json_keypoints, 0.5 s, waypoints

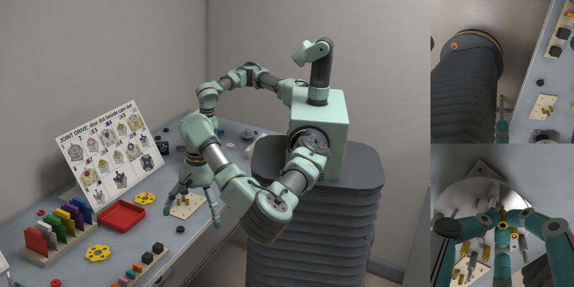R 425 -251 102, 0 0 -100, -99 17 0, 6, tips 0 -11 146, 10 6 146, -9 5 146. L 330 390 268, 1 0 -100, 94 34 0, 142, tips 0 82 147, 71 -41 147, -71 -41 147. Base. Camera 118 1382 1004, 15 -87 -47, -99 -17 1
{"right": {"points": [425.5, -251.6, 222.5, 438.5, -253.5, 102.5, 412.5, -249.0, 102.5], "thumb": [0.0, -10.8, 146.0], "index": [10.2, 6.1, 146.1], "middle": [-9.3, 5.5, 146.2]}, "left": {"points": [329.5, 390.1, 388.2, 406.3, 417.5, 268.6, 253.9, 362.4, 267.9], "thumb": [0.0, 82.0, 146.6], "index": [71.1, -41.0, 146.5], "middle": [-71.1, -41.0, 146.5]}, "base": [0.0, 0.0, 0.000]}

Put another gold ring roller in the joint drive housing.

{"right": {"points": [425.4, -251.5, 207.7, 435.2, -252.8, 87.7, 415.5, -249.4, 87.7], "thumb": [0.0, -0.4, 140.6], "index": [-2.7, -1.2, 138.9], "middle": [3.9, -2.2, 137.9]}, "left": {"points": [329.7, 390.2, 388.1, 406.5, 417.5, 268.5, 254.1, 362.4, 267.8]}}
